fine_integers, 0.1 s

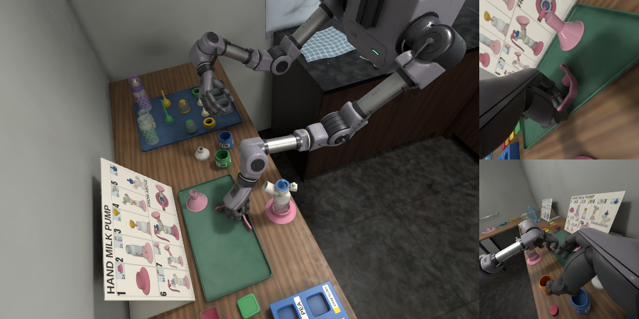R 575 -61 1044, -50 60 -63, 74 67 5, 56, tips 15 11 124, 24 82 125, 5 82 125, -14 82 121, -36 83 109. L 649 271 845, -15 33 -93, -99 -5 14, 18, tips 15 -30 125, 22 -63 125, 5 -63 125, -11 -40 66, -27 -38 59. Base. Camera 749 708 1733, -15 -59 -79, -94 34 -7
57533,-6085,104440,-9010,-21125,-4977,5605,1473,1120,12405,2371,8230,12526,500,8220,12482,-1391,8189,12120,-3560,8296,10942,64899,27075,84483,-21147,20727,5237,1790,1480,-3032,12471,2188,-6301,12527,500,-6343,12502,-1127,-3981,6632,-2707,-3774,5946,0,0,0

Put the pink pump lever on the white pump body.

57534,-6089,104441,-9010,-21125,-4976,5603,1485,1067,12375,2379,8224,12529,500,8202,12478,-1366,8209,12122,-3502,8269,10933,64864,27080,84429,-21143,20726,5233,1711,1481,-3167,12475,2184,-6198,12528,500,-6385,12548,-1131,-3981,6643,-2709,-3773,5955,-3,20,1
